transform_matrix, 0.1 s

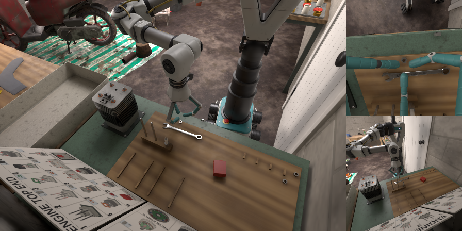R 452 -242 31, 0 0 -100, 70 72 0, 21, tips 0 -17 168, 15 8 167, -15 8 167. Base. Camera 905 -74 662, -57 -25 -78, -32 94 -7
matrix: -0.716 0.698 -0.004 0.452 0.698 0.716 -0.001 -0.242 0.002 -0.004 -1.000 0.031; gripper: 0.021; thumb: 0.000 -0.017 0.168; index: 0.015 0.008 0.167; middle: -0.015 0.008 0.167
base: 0.000 0.000 0.000

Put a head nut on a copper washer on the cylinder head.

matrix: -0.710 0.704 0.001 0.452 0.704 0.710 0.006 -0.242 0.004 0.005 -1.000 0.010; thumb: 0.000 -0.016 0.167; index: 0.015 0.008 0.168; middle: -0.014 0.009 0.168
